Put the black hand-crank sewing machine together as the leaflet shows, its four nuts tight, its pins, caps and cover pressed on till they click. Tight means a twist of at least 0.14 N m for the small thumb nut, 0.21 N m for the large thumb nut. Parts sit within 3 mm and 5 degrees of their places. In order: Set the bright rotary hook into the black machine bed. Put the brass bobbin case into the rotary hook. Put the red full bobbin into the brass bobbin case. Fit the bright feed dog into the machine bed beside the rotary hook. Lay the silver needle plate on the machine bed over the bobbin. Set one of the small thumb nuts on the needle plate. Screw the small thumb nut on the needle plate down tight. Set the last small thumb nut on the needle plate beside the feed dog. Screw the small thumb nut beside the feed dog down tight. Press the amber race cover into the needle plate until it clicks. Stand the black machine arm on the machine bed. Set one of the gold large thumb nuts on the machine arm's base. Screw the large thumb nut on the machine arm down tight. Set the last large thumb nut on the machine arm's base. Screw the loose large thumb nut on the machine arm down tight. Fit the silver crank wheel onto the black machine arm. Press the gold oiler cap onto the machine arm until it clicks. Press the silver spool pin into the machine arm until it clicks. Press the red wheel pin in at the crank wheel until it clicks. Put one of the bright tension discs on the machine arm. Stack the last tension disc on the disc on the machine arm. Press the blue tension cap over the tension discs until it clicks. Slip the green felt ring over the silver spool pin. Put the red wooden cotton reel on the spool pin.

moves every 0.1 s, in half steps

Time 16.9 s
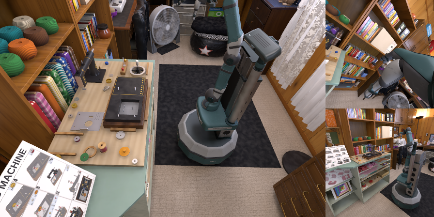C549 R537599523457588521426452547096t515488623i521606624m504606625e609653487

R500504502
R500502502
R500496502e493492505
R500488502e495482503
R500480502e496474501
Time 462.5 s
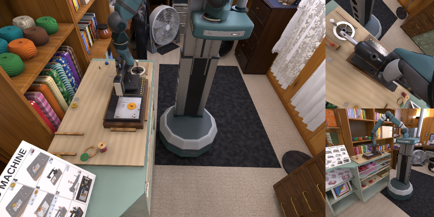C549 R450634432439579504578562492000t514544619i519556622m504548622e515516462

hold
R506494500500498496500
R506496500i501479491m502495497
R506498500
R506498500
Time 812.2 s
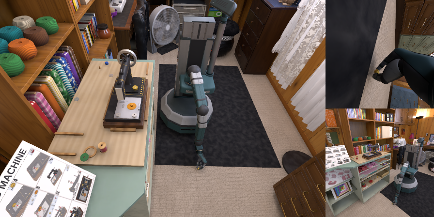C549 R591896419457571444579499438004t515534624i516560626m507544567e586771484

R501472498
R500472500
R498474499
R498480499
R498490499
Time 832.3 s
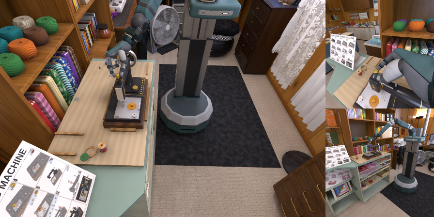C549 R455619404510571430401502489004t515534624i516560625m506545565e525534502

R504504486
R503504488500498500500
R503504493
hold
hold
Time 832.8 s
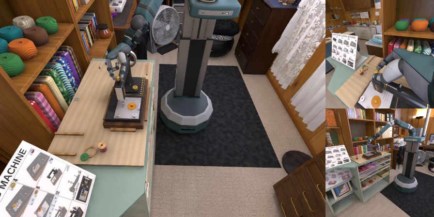C549 R455620401511571431401503487004t515534624i516560625m506545565e525536501

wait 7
R502502501
R502504501
R502504501
R502504501
R502506501
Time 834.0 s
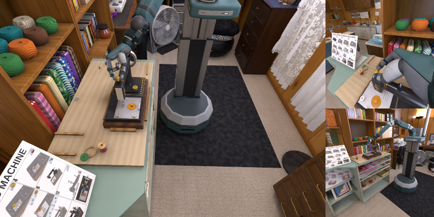C549 R455620401511571431401503487004t515534624i516560625m506545565e525536501

R502506501
R501506503
R501508503
R501510503
R502506501
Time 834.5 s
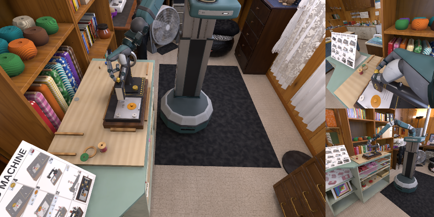C549 R455622401511571431401502488004t515534624i516560625m506545565e524538501

hold
hold
Rt502507498i501493498
Rt502511497i501489497
Rt503514496i502486496m500500499
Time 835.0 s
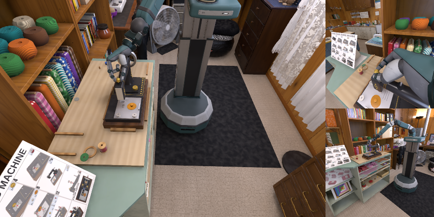C549 R455622401511571431401502488004t515534624i516560625m506545565e524538500

hold
Rt502513496i502486495m500500498
R502504501
R502506501
R502508501
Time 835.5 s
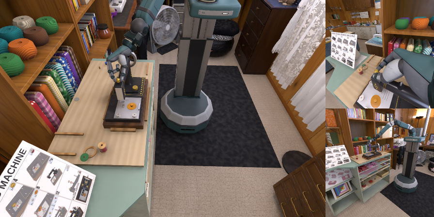C549 R455623401511571431401502488003t516535624i516560625m506545563e524538500

R502508501
R504508502
R502512501t501516494i503483494
R502514501t501519493i503480492
R502514501t501522491i504478490
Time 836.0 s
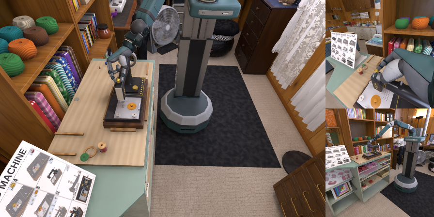C549 R455624401510571430401502488002t516535624i516560625m506545563e524539500

R502514501t501525490i505475489
R502514501t502527488i506472487
Rt502529487i505472486m500501500
hold
Rt501524490i504477490
R502510501t500509497i501491497m500499500
R502506501500500500500t500499500i499501500m500499500
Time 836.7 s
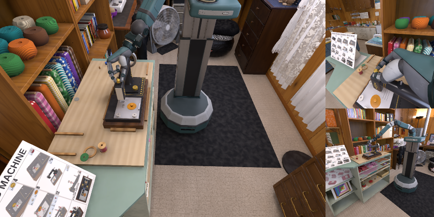C549 R455624402510571430401502488003t517535624i518559625m506545563e524539500

R503502499t499497500i498503500
R503500499t499495500i498504500
Rt499494500i499505500m500498503
Rt499495500i499505500m500499507
Rt499497500i500503500m500499507
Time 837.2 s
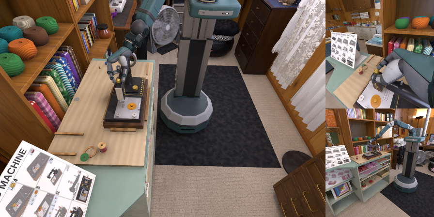C549 R455624401510571430401502488011t516528624i515566625m506543565e524539500

Rm500500504
Ri500499500m500500502
Rm500500502
R501500503t500502500i500497500m500501505
R503492504t500505499i501495499m500501504
R502484505t500502500i500498500
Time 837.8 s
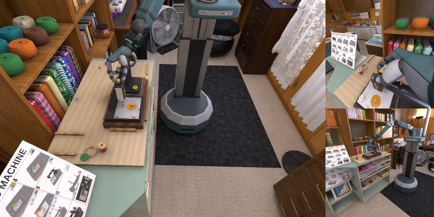C549 R455623402510571430401502488010t516529624i516565625m506543573e524538500

R499480515502500501500t500505499i500493498
R498480528505500503500t499499501i499501501
R497480547509498504500t500504499i500495499
R496480565511498505500t500498501i500503501
R492482582513500506500i500502500
